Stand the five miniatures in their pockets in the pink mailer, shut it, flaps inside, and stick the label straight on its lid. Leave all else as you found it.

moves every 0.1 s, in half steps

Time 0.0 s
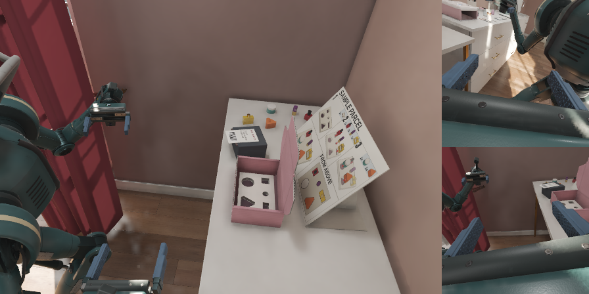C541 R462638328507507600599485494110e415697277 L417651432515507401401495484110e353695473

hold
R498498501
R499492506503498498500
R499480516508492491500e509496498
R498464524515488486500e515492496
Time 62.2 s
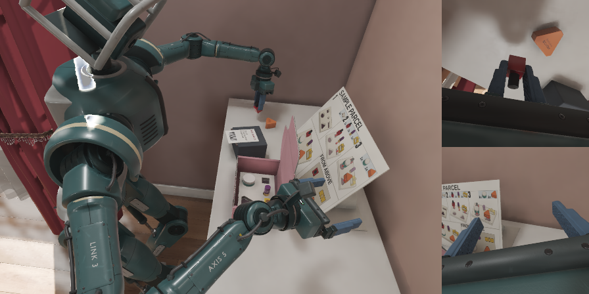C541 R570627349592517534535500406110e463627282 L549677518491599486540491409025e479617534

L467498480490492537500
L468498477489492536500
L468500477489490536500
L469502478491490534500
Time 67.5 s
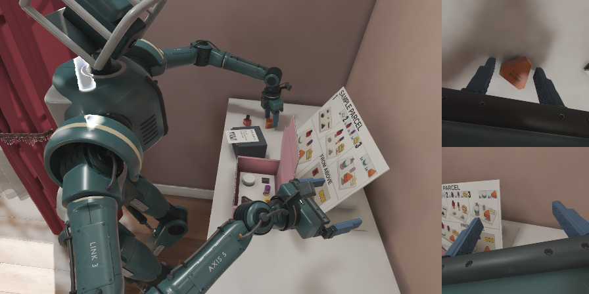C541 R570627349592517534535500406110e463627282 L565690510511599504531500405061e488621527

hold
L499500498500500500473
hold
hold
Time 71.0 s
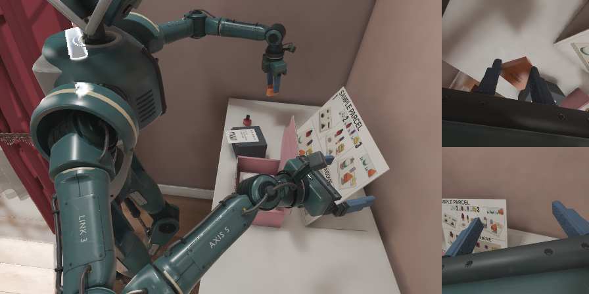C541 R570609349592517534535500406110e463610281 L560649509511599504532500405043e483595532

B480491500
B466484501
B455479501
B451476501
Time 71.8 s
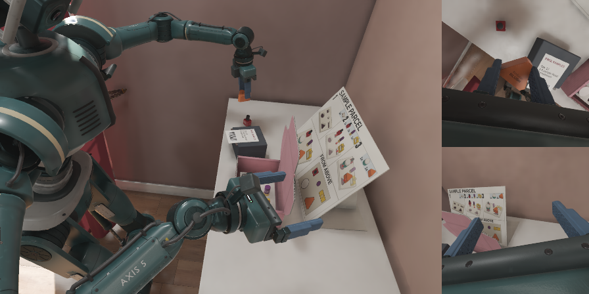C541 R540609335592517535535500406110e434610267 L530648495512599504532500405043e453595518

hold
hold
hold
hold
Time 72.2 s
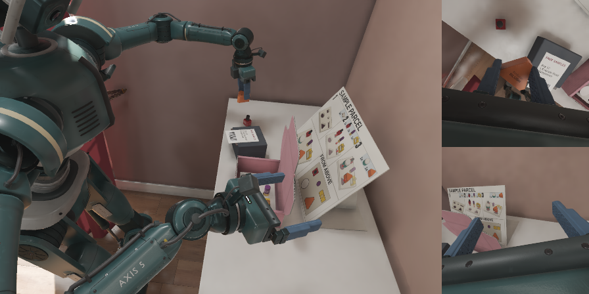C541 R541609335592517535535500406110e434610267 L530649495511599504532500405043e453595517

hold
hold
hold
L499504476
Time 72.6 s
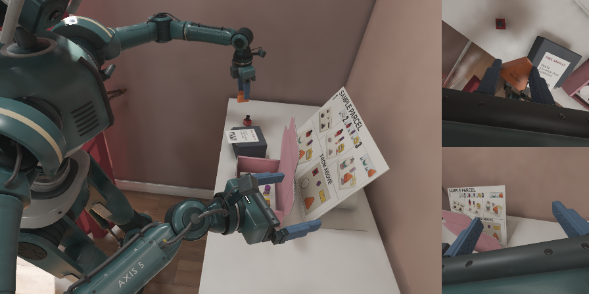C541 R541609335592517535535500406110e434610267 L530649494511599504532500405043e453595517

L499510448500498500500
L500514420
L500518403500498500500
L500520393500498500500
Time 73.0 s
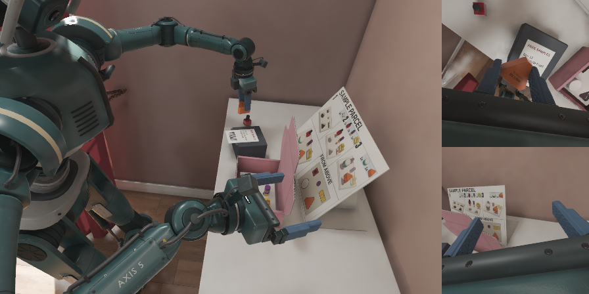C541 R541609335592517534535500406110e434610267 L530652477512599504533500406043e458597514

L500520390500496500500
L500520390e545506456
L500520390498498501500
L500518390498498501500
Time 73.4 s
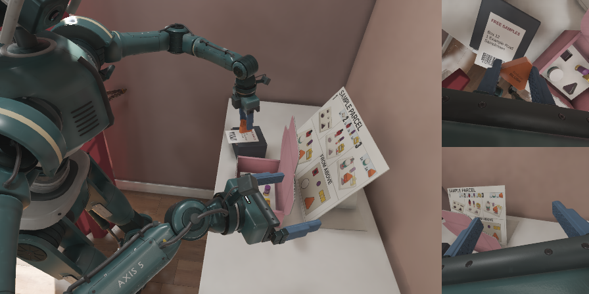C541 R541609335592517534535500406110e434610267 L530656453511599504535500406043e468600504

L499520391500496500500
L499520391
L499520388500498500500
L499520388500498500500
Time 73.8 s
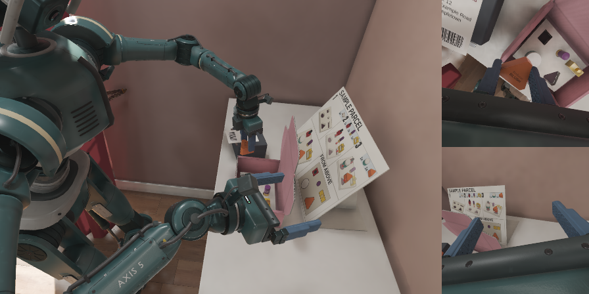C541 R541609335592517534535500406110e434610267 L530660433511599505537500407043e477603490

L500520390499496498500
L499520391
L500522393499498498500e526510411
L499530408500498500500e517510420
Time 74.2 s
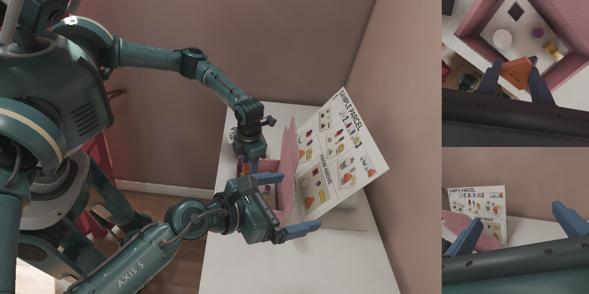C541 R541609335592517534535500406110e434610267 L529665408511599505539500408043e483606471

L500540427e508516434
L500554457
L501562482
L501560494
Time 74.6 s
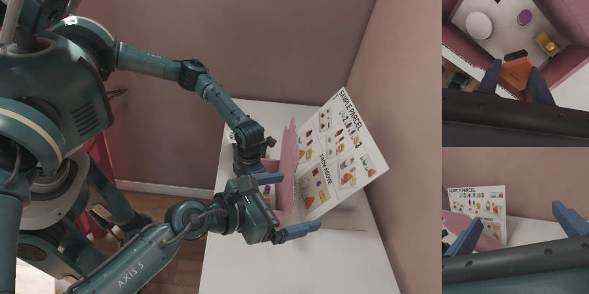C541 R541609335592517534535500406110e434610267 L529677400511599505540500408043e484611460

L500546497
L500526500
L498510501
L501500502500498500500
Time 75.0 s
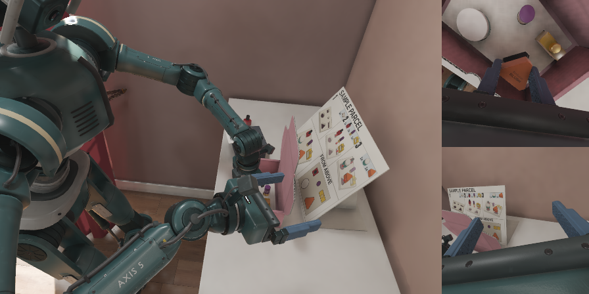C541 R541609335592517535535500406110e434610267 L529682399511599505540500408043e483614459

hold
hold
L503508500500502500500
L504518502
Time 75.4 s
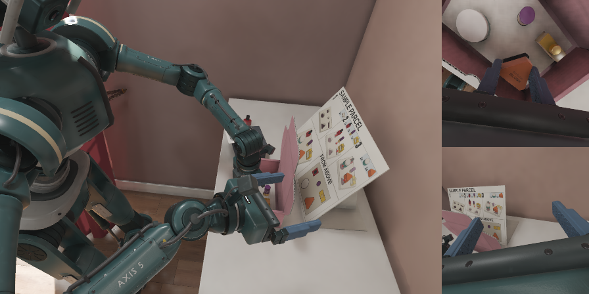C541 R541609335592517534535500406110e434610267 L530683400511599505540500408043e483614459

L504522502500502500500
L503516500
L500514500
L500514500
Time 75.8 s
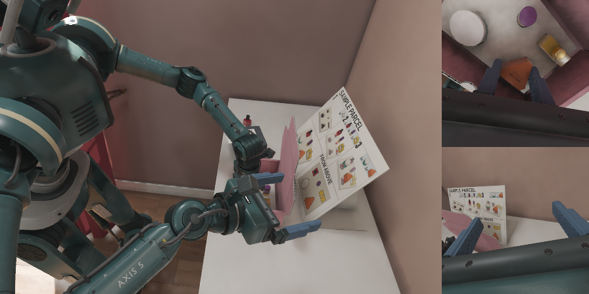C541 R541609335592517534535500406110e434610267 L530686400511599505539500408043e483616458

L502514499
L503512500
hold
L500502500
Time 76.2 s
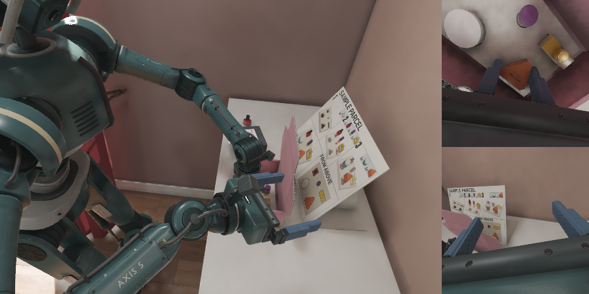C541 R541609335592517535535500406110e434610267 L530688400511599505539500408043e482617457

hold
hold
L500500500500500500510
hold
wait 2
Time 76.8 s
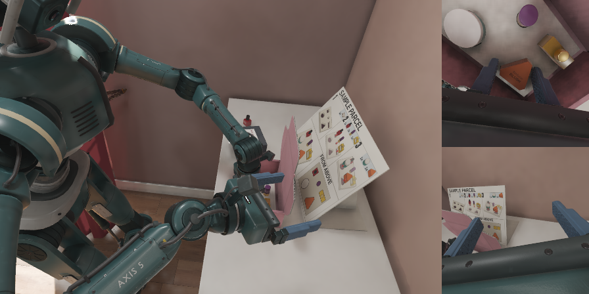C541 R541609335592517535535500406110e434610267 L530688400511599505539500408053e482617457

L500488500
L500468500
L500444500
L499426498
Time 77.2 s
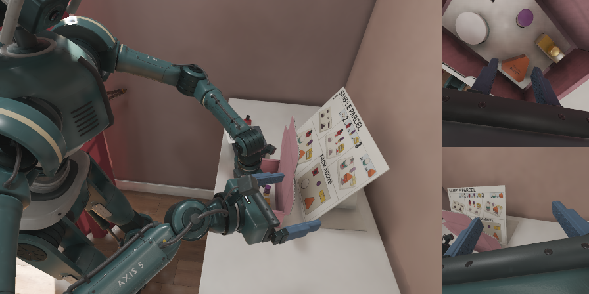C541 R541609335592517535535500406110e434610267 L530682400511599505539500408053e483615459

L498424517500500497503e508462531
L500436553502500493500e503462560
L503460588506500488500
L506484605506500485500
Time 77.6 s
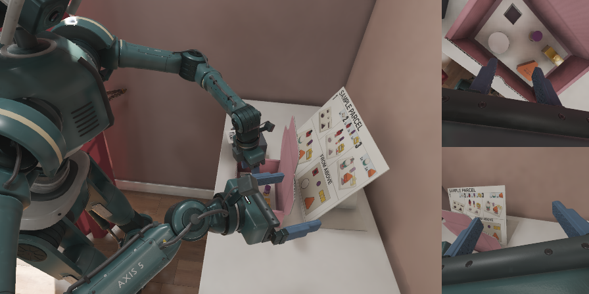C541 R541609335592517535535500406110e434610267 L531669412518598507539500408056e484608470

L507502612506500485500
L505508614506500485500
L506506615509500486500
L506506615508500484500
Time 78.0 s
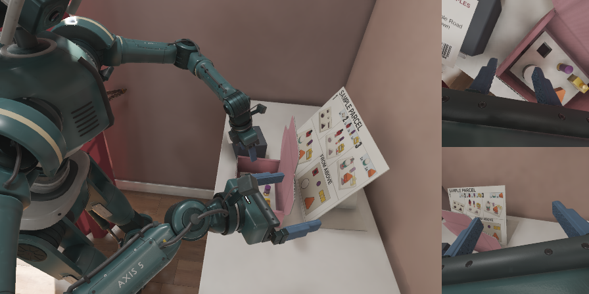C541 R541609335592517535535500406110e434610267 L532669436529595512539500408056e476607490

L508506614508498484500
L508506614506498485500e452486569
L508504614506500485500
L508502614508500484500
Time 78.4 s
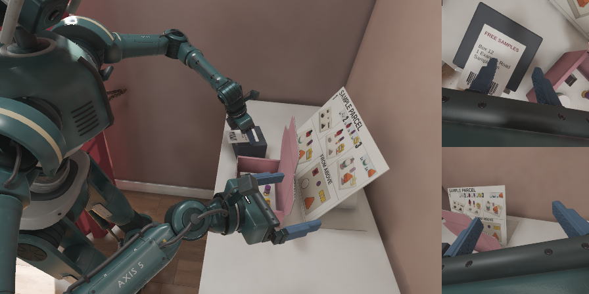C541 R541609335592517535535500406110e434610267 L534671461539590517539500408056e465604505

L505506616508500484500
L506504615508500484500
L506504615508500484500
L507504612507498482500
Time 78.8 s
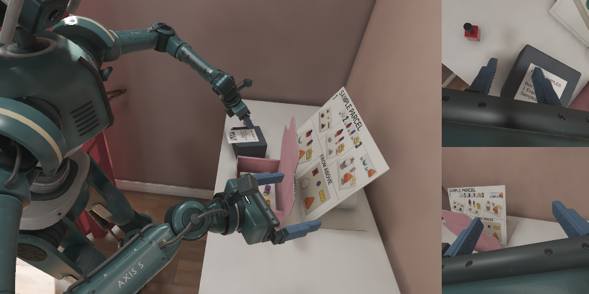C541 R541609335592517535535500406110e434610267 L535672485550584521539500408056e453603516

L507502612505498484500
L506502608506500485500
L505502594506500488500
L504502569504500489500
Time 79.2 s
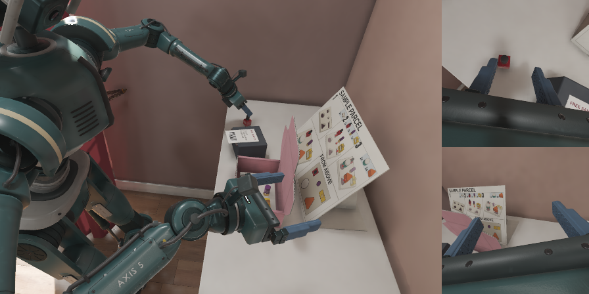C541 R541609335592517535535500406110e434610267 L536672506557578525540500408056e442602522

L502500543
L500500517
hold
hold
L500500500
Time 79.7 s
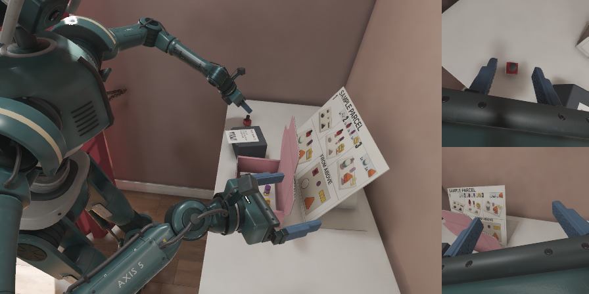C541 R541609335592517534535500406110e434610267 L536672509559577525540500408056e440602523

L500502500502500499477
L504516502
L510532503
L514542505
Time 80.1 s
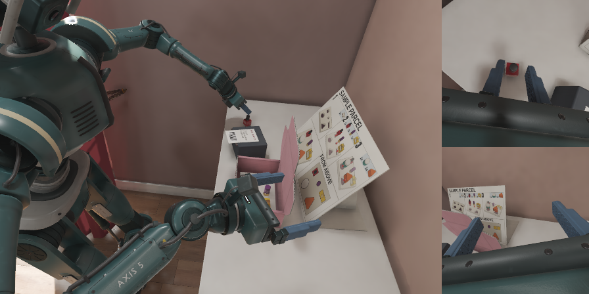C541 R541609335592517534535500406110e434610267 L538677510559576526540500408033e441603523

L515542506
L514538505e519510488
L511532504500502500500
L507518502
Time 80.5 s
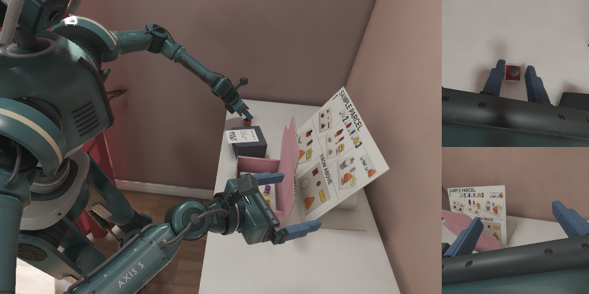C541 R541609335592517534535500406110e434610267 L540684511560576525539500408033e445606520

hold
hold
L500498500500500500475
hold
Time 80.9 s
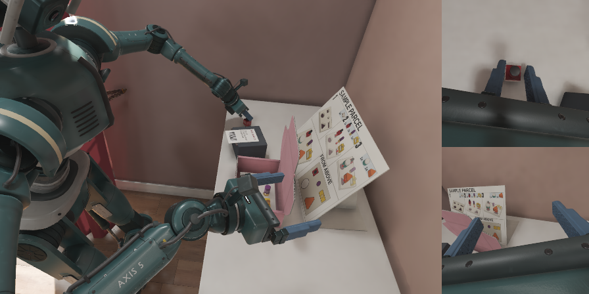C541 R541609335592517535535500406110e434610267 L540684511560576525539500408026e446606520

hold
hold
hold
hold
L498496501
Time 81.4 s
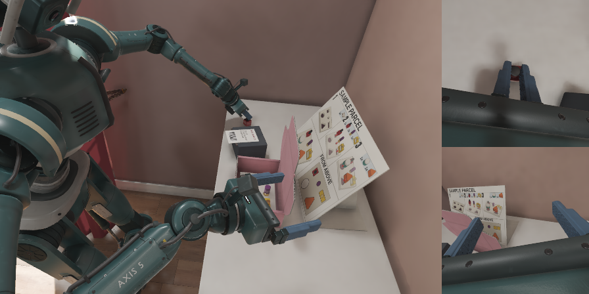C541 R541609335592517534535500406110e434610267 L540684511559576525539500408015e446606520

L494476499
L491452494
L487430492
L483418488
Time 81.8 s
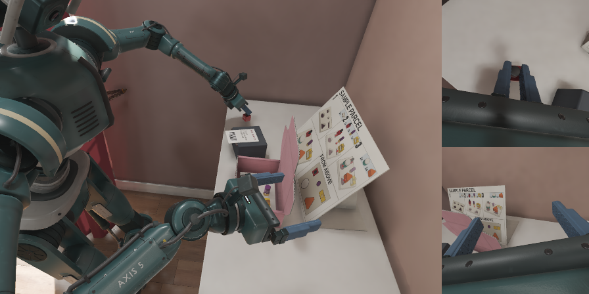C541 R541609335592517535535500406110e434610267 L539676510560576525539500408015e442603522

L487418470500504500500
L495430446500510500500
L506456418501516502500
L513480398501520502500
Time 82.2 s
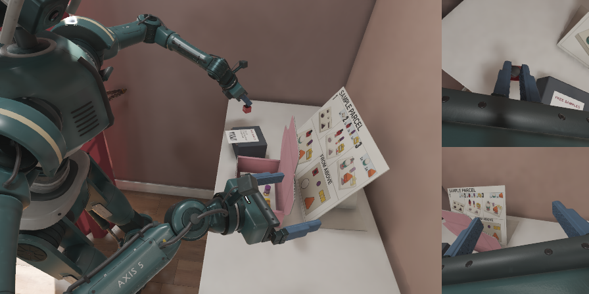C541 R541609335592517535535500406110e434610267 L537662502561576522534500406015e441599524

L518496387500524500500
L519498386500524500500e550504473
L519500386500524500500
L519500386500524500500
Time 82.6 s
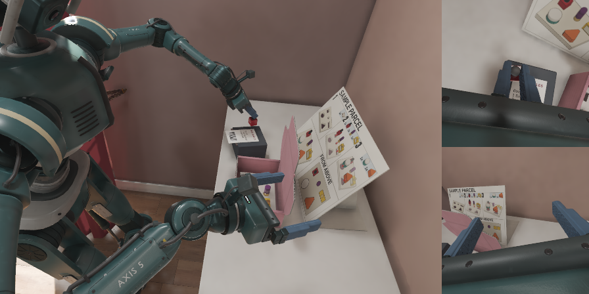C541 R541609335592517534535500406110e434610267 L541660476564576511516501401015e451600518

L518502387500524500500
L519500386500524500500
L519500386500524500500
L518500387499524498500
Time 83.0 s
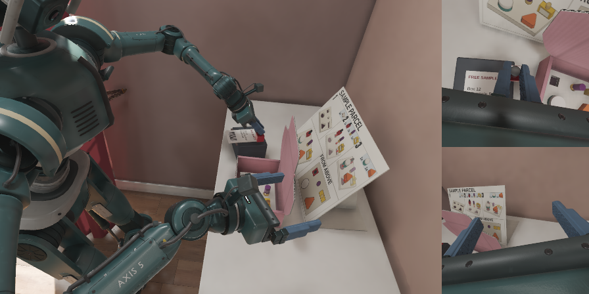C541 R541609335592517534535500406110e434610267 L545661451564577500499501400015e463603508

L518500387499524498500
L516502388500524500500
L514514402500520500500e542504443
L510528420500516500500e533512448
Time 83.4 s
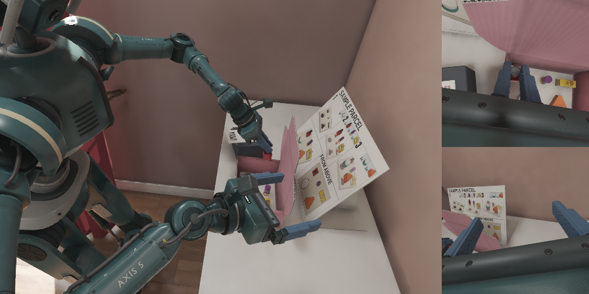C541 R541609335592517534535500406110e434610267 L548662429564576489482501402015e473605496

L508546451500512500500e516522465
L503560478
L502560496
L500548500
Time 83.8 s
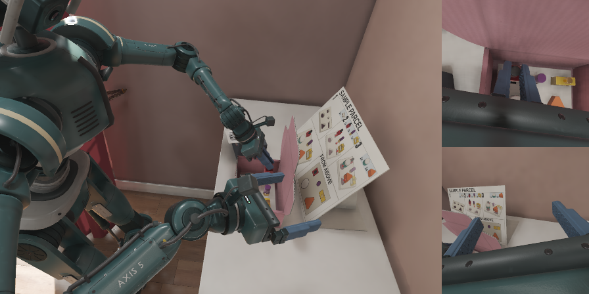C541 R541609335592517534535500406110e434610267 L549673422563577486477501403015e475610490

L498526501
hold
hold
hold
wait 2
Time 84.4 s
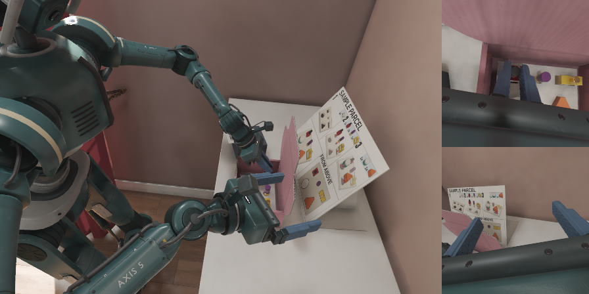C541 R541609335592517535535500406110e434610267 L549676422563576486477501403015e475612489

L503500500
hold
hold
L500498500
hold
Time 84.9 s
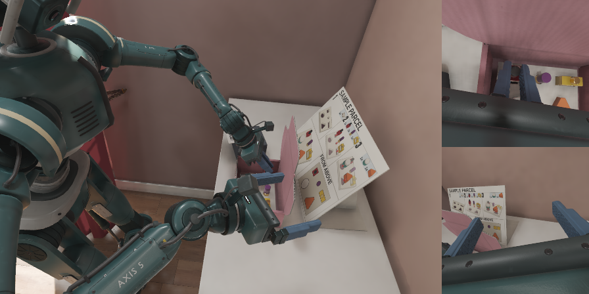C541 R541609335592517534535500406110e434610267 L549676422563576486477501403015e475612489

hold
L497510500
L494520499
L496522498
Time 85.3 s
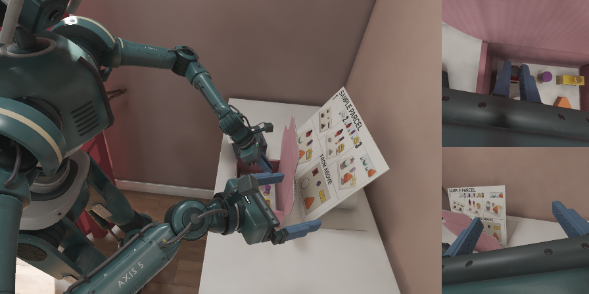C541 R541609335592517534535500406110e434610267 L549678422563577486477501403015e475613489

L499516498
L500516500
L500516500
L502514499502500499500
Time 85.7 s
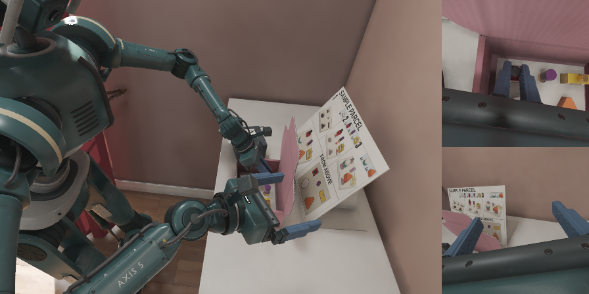C541 R541609335592517534535500406110e434610267 L549682422563576486477501403015e474615488

L504512499
hold
hold
hold
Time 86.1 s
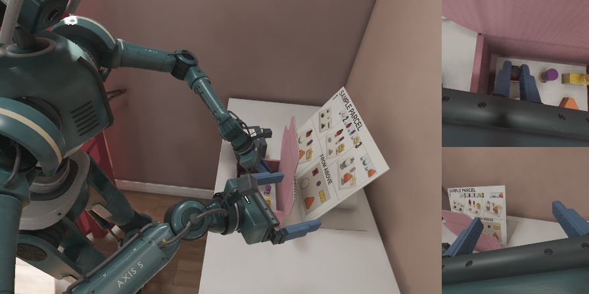C541 R540609335592517535535500406110e434610267 L549683421563576486477501403015e475615487

R502518516498500507475 L501506502500500500512
R504536532495500514500 L501502502
R507554550492500519500 L500484500
R508566561491500524500 L497460500
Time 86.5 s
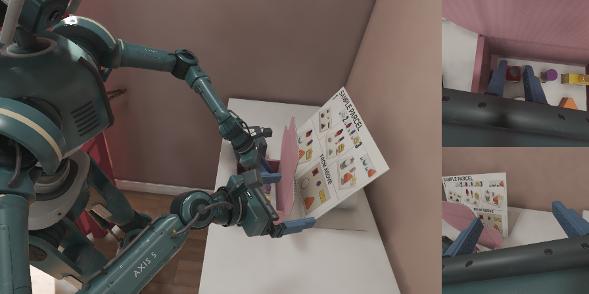C541 R542618342590528533535500406110e439613270 L549681421563576486477501403027e475615488

R507574570490500527500 L491442502
R507576572490500527500 L486436508500502500540
R504578572489500528500 L486430525498510497540
R504576569489500528500 L492428546495518494540
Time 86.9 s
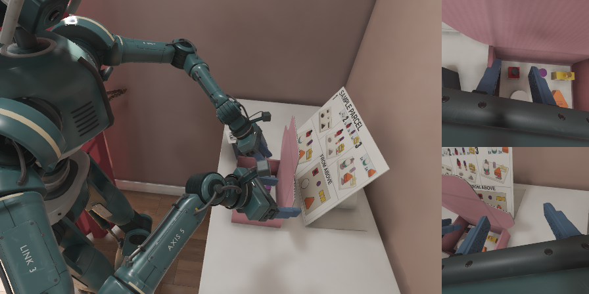C541 R543634357582548531535500406085e452621280 L547667425564575482472501404049e473608494

R503572568490500527500 L503430560494526489540
R505566564491500524500 L512438566493530488500
R503552548493500520500 L515446566493532488500
R502534533495500514500 L513452560493528488500
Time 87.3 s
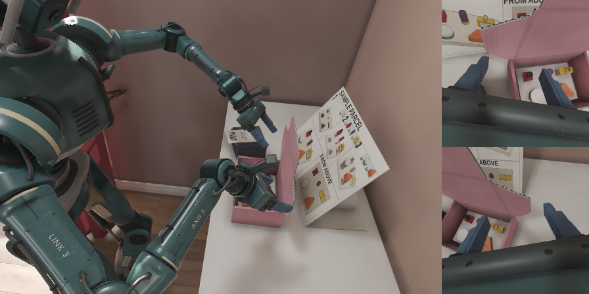C541 R544646369573563527535500406085e462625292 L549654439564568465453499412084e463600508

R499518516498500507500 L510460547494520489500
L507472532497514492500
L504486515
hold
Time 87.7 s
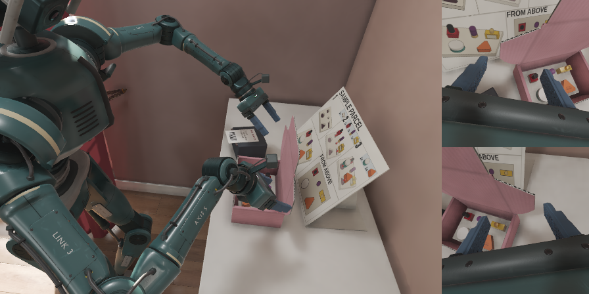C541 R544648370572564527535500406085e464626294 L550649444564564458445500416085e458596513

L500500500500502500500
hold
hold
R514514502 L511514492
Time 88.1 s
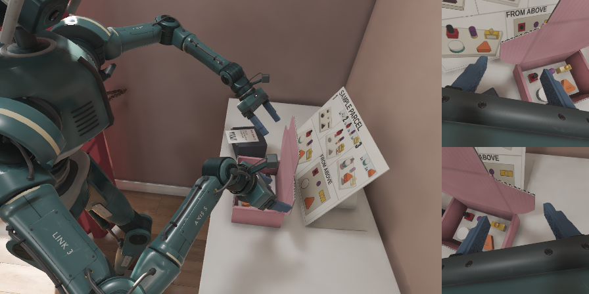C541 R544648370572564527535500406085e464626294 L550649444564564457445500417085e458595513

R528526507 L524526482501500502500
R534536509 L532532476501502502500
R533534510500500500495 L532532476500502500495
R524532512500502500500e508518527 L524532475
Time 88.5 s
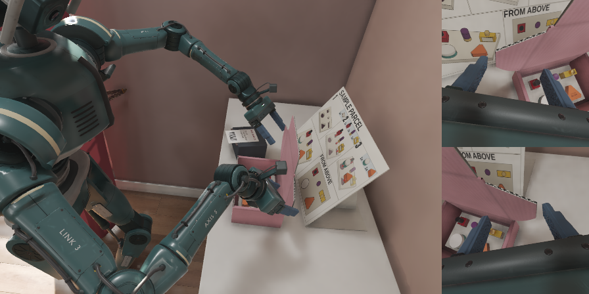C541 R550654371572564527535500406082e465628298 L556655440563565457444500417084e464598508

R512526519500504500478 L514528472500500500476
R492516526500506500500 L491518474501496502500
R474508529500510503468 L468508477502492503469
R462506543500514507500 L454506465500486507500
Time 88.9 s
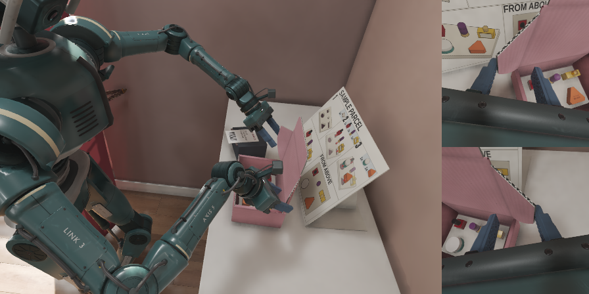C541 R550657373573565521528499404055e466631302 L555658438565566462448501414054e465601506

R466508545501522512465 L460508463502480509466
R479508528500530513500 L473504480503470510500
R485506526500532513500 L478502481503468510500
R493498520500534510500 L487496482502466509500
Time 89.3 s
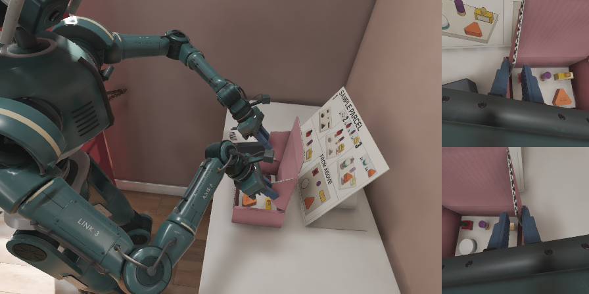C541 R544658381570571505506500400020e470634313 L548660432567571478468500405020e467604503

R496496515500534507500 L494494485503464508500
R500494513500532507500 L498494487502466506500
R499494508500528507490 L497494490500472507490
R499488498500520507500 L500488500500480507500
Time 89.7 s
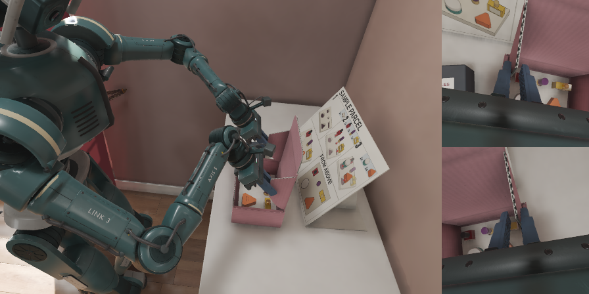C541 R544658383566574491486500401017e473634324 L548659430566575493488500401015e472606497

R498482491502510509500 L502482509500488507500
R500486493502504506500 L504484509
L501494504
hold
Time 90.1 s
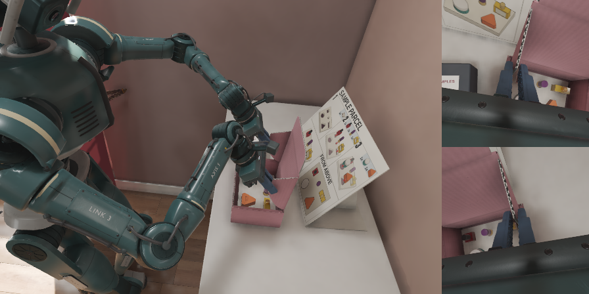C541 R544655381563577488481500402010e475633325 L548657431564577496494500400010e473604496

R500500500500500500490 L499500498500500500490
hold
hold
hold
R500500500500500497500 L499500498
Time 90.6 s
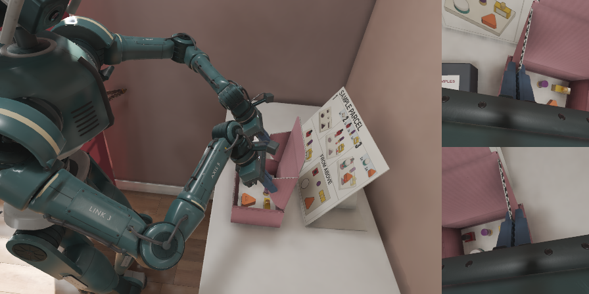C541 R544655381563577488481500402002e475632325 L548657431564577497494501400002e473604496

R496502501500500493500 L496504501498500494500
R491506502498500484500 L488508501496500485500
R485510504498500474500 L482512503498500477500
R480512503497500470500 L480514503496500471500
